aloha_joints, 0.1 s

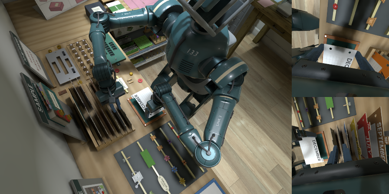R joints 88 21 -85 91 -82 76 -20, 460 21 162, -4 34 -94, 100 -1 -5, 16. L joints 78 37 -94 135 75 -89 8, 278 99 72, 1 0 -100, 100 -1 1, 100. Torso joints 368. Base. Camera 609 367 936, -33 -37 -87, -83 55 9
[1.364, 0.642, -1.632, 2.362, 1.317, -1.559, 0.147, 0.91, 1.542, 0.374, -1.488, 1.589, -1.431, 1.332, -0.357, 0.15, 0.368, 0.000, 0.000, 0.000]

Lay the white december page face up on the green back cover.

[1.377, 0.642, -1.645, 2.363, 1.317, -1.548, 0.151, 0.87, 1.528, 0.375, -1.496, 1.589, -1.441, 1.321, -0.358, 0.15, 0.368, 0.000, 0.000, 0.000]
